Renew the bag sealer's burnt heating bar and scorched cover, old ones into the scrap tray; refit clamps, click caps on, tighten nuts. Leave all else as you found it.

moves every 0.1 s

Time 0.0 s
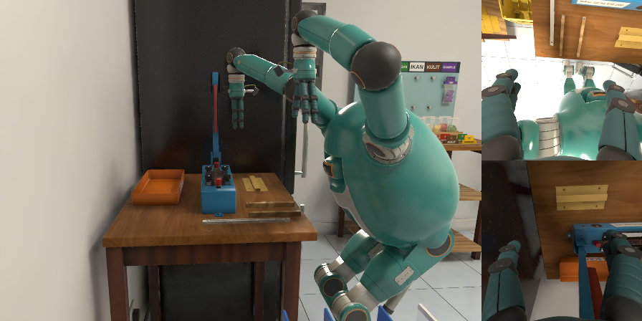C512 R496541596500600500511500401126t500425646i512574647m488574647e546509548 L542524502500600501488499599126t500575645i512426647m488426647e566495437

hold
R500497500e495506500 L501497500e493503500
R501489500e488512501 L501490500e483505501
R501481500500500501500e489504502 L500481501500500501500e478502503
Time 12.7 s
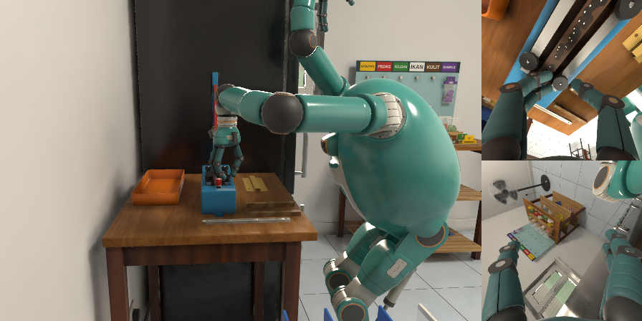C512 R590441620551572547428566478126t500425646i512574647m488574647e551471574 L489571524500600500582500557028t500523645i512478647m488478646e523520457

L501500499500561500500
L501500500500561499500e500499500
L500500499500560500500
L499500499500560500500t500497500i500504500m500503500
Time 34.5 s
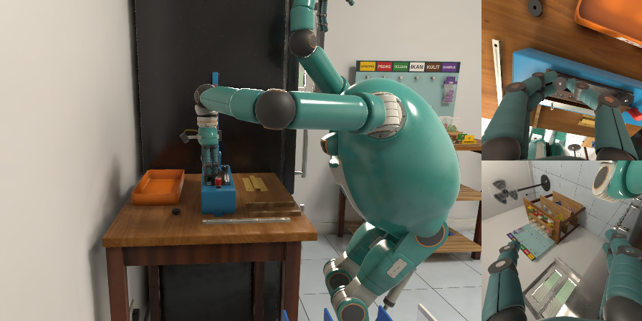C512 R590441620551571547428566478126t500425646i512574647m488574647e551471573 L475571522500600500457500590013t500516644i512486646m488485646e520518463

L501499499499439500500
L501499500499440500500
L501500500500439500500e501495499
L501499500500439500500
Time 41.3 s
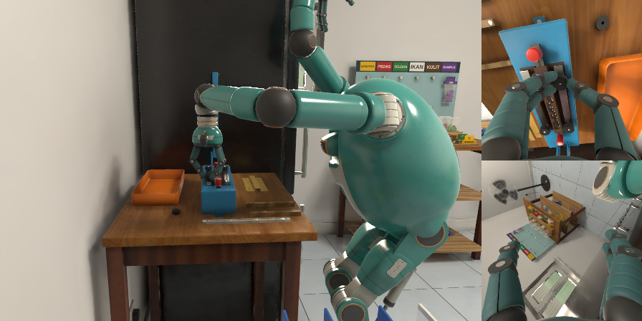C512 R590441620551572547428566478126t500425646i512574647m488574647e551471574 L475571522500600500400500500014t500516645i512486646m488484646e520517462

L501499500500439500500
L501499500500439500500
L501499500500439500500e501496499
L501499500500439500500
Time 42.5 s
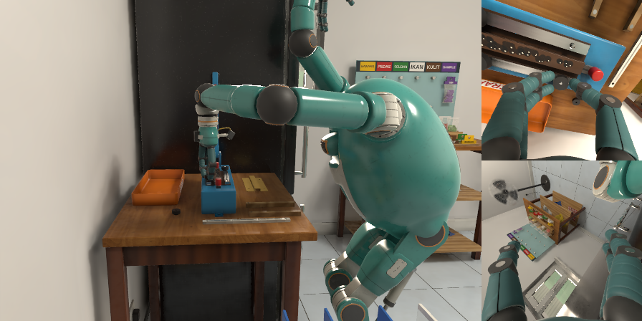C512 R590441620551571547428566478126t500425646i512574647m488574647e551471573 L476571522500600500533500405024t500521646i512480646m488480646e521515462

L500500500500521500500e500496501
L499500500500544500500
L499500500500557500500
L499501500500561500500
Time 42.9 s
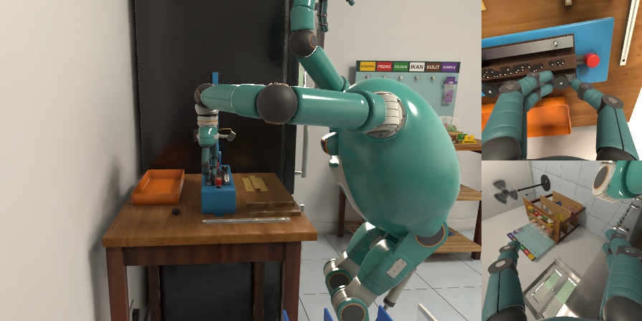C512 R590441620551571547428566478126t500425646i512574647m488574647e551471573 L475571522500600500480500402027t500523646i512478646m488478646e521515462

L499500500500561500500
L500500500500560500500
L500500501500561500500
L500500501500561500500
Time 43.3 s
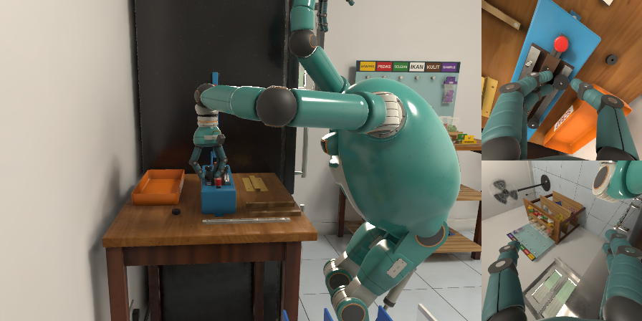C512 R590441620551571547428566478126t500425646i512574647m488574647e551471573 L475571522500600500410500455027t500523646i512478646m488478646e520517462

L499500501500560499500
L500500500500560499500
L500500500500561500500
L501500501501561500500e500497500
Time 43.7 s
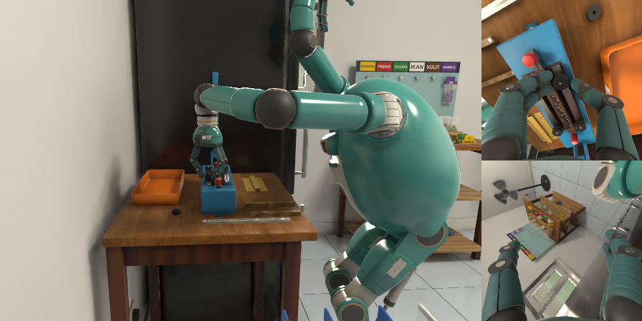C512 R590441620551571547428566478126t500425646i512574647m488574647e551471573 L475571522500600500409500542027t500523646i512478646m488478646e520518463

L501500501500561500500
L500499500500561500500
L500500500500560500500
L501500500501561499500
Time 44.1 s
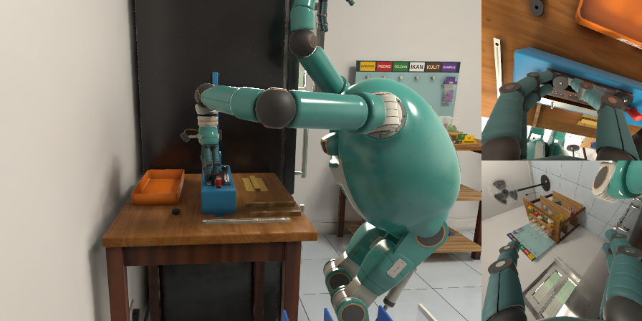C512 R590441620551572547428566478126t500425646i512574647m488574647e551471573 L475571522500600500476500597027t500523646i512478646m488478646e520518463

L501500500500561499500
L501500500500561500500
L501500500500561500500
L500500499501560500500
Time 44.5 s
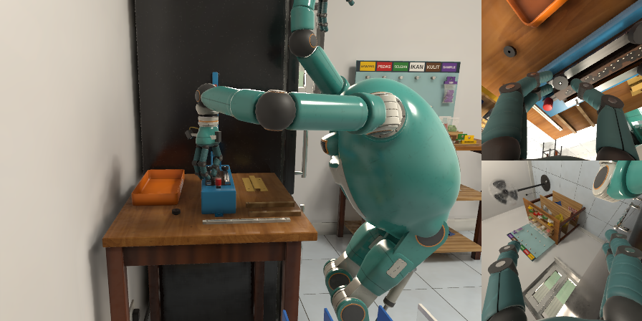C512 R590441620551572547428566478126t500425646i512574647m488574647e551471573 L476571522500600500562500579027t500523646i512478646m488478646e520519462

L500500500501560499500
L500500499500561500500
L500500499500561500500e500498500
L500500499500560500500t500497500i500502500m500502500
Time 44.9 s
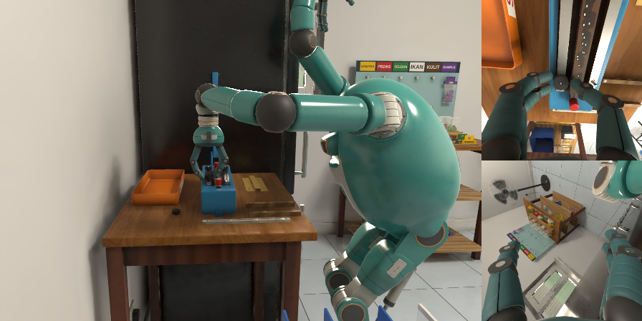C512 R590441620551571547428566478126t500425646i512574647m488574647e551471573 L476571522500600500600500501027t500523646i512478646m488478646e520519462

L500500500500560500500t500495500i500505500m500504500
L500500499500560500500t500495500
L500500499500541499500t500495500i500505500m500504500
L500500500500517499500t500499500i500504500m500504500
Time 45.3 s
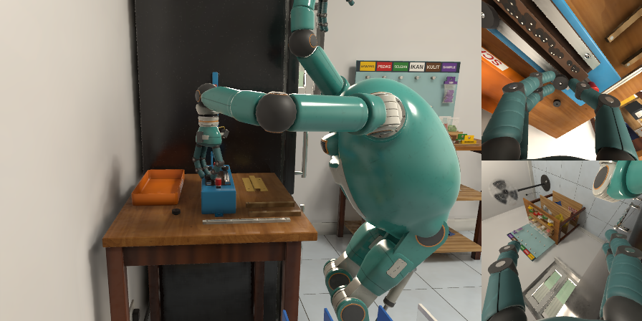C512 R590441620551571547428566478126t500425646i512574647m488574647e551471573 L476571522500600500571500430019t500518646i512483647m488482646e520520462

Lt500497499i500501500m500501500
Lt500492496i500505498m500505498
L500500500500498500500t500486494i500509497m500508497
L500500500500480501500t500484493i500510496m500510496
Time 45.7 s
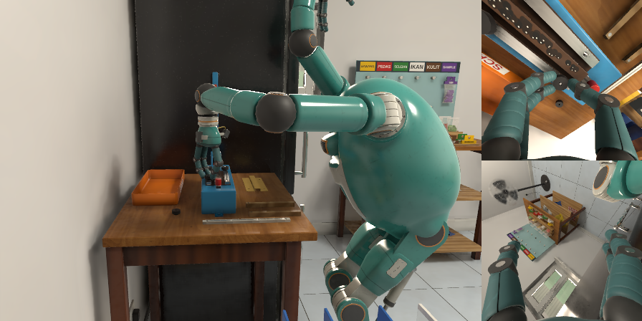C512 R590441620551571547428566478126t500425646i512574647m488574647e551471573 L476571522500600500570500429016t500517645i512484646m488483646e520520462

L500500501500456501500t500485494i500510496m500510496
L500499501500443500500m500511496
L500499501500439500500e499496502
L500499501500439500500
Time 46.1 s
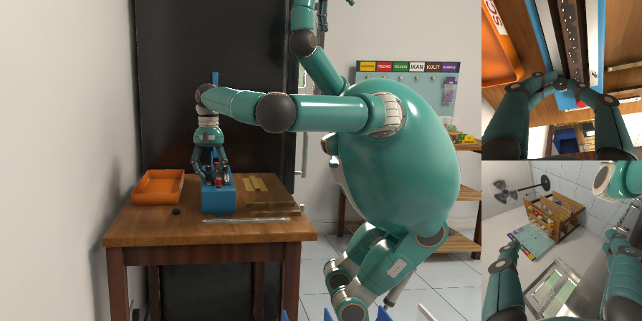C512 R590441620551571547428566478126t500425646i512574647m488574647e551471573 L476571522500600500600500496015t500516645i512485646m488483646e520519462

L500499500500439500500
L499500500500440500500
L499500500499440500500
L500499500499439500500
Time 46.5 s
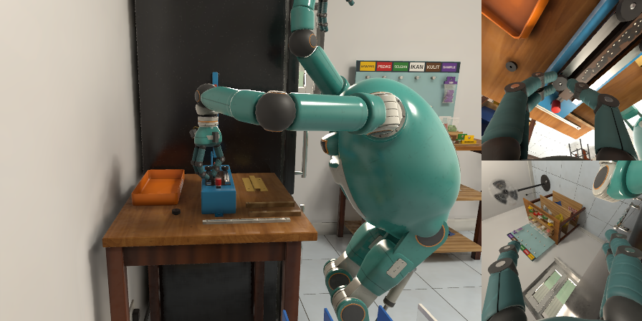C512 R590441620551572547428566478126t500425646i512574647m488574647e551471573 L476571522500600500566500575015t500516645i512485646m488483646e520519462

L500499500499438501500e501495499
L500499500500439501500
L500499500500439500500
L500500499500439500500
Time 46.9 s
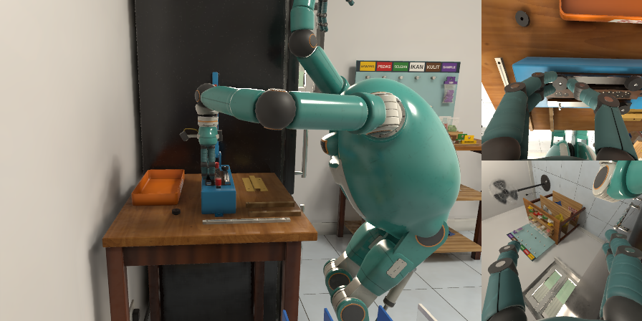C512 R590441620551571547428566478126t500425646i512574647m488574647e551471573 L475571522500600500482500598015t500516645i512485646m488483646e520518463

L500499499500439500500
L500499499500439500500
L501499499500439500500e500496500
L501499500499439500500
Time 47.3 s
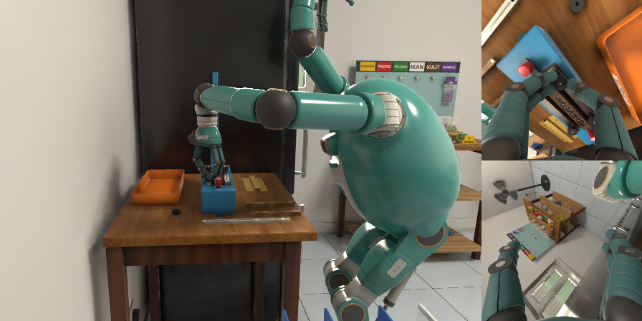C512 R590441620551571547428566478126t500425646i512574647m488574647e551471573 L475571522500600500412500547015t500516645i512485646m488483646e520517462

L501499500499439500500
L501499500500439500500
L501499500500440500500
L501499500500440500500e501496499
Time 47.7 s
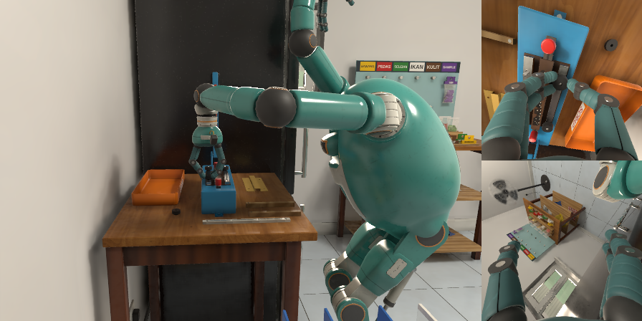C512 R590441620551571547428566478126t500425646i512574647m488574647e551471574 L475571522500600500408500460015t500516645i512485646m488483646e520517462

L501499500500439501500
L501499500500439501500
L501499501500439500500t500488496i500507498m500509497
L501500501500439500500t500495498i500503499m500504499
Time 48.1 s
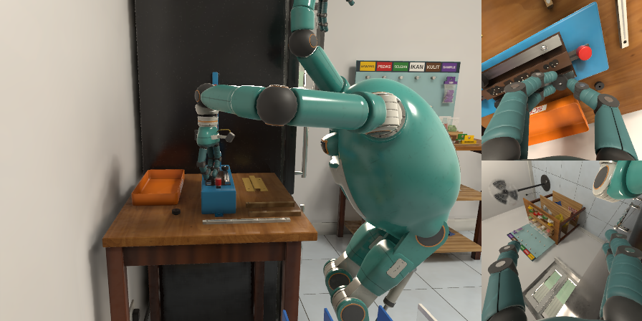C512 R590441620551571547428566478126t500425646i512574647m488574647e551471574 L475571521500600500474500403015t500516645i512485646m488483646e521516462

L501500501500441500500t500501500i500499500m500499500e500495501
L500500500500460500500t500502500i500498500m500498500
L500500500500483500500t500503500i500497500m500497500
L500500500t500503500i500496500m500497500
